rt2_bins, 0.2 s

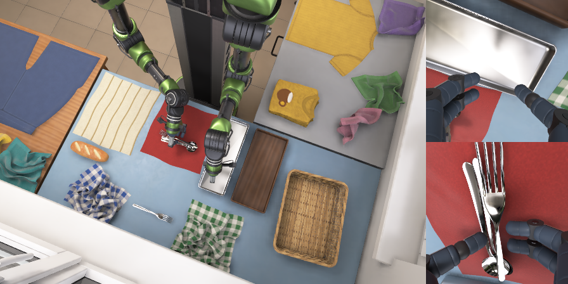R 348 53 20, 24 16 -96, -97 5 -23, 21, tips 0 -20 130, 12 18 131, -12 19 130. L 428 260 102, 0 0 -100, 97 26 0, 45, tips 0 31 146, 12 -30 147, -12 -30 147. Base. Camera 583 305 1268, -22 -8 -97, -36 93 1

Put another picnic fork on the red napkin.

0 128 128 139 128 128 128 211 128 128 128 128 128 128 128 128 128 128 128 128 128 128 128 164 128 128 128 128 128 128 128 128 128 128 128 128
